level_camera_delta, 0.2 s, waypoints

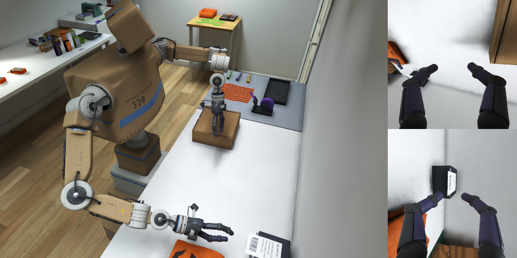R 115 837 428, 96 26 -11, 25 -96 -10, 36, tips 0 -27 146, 0 26 146. L 117 766 889, 5 92 -40, 42 34 84, 61, tips 0 39 146, 0 -38 147. Base. Camera 947, 0 64 76, 100 0 0

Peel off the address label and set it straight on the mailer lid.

R519511496500501501499t500501501i500500500 L500500500500500500501t500500500i500500500 B500500500
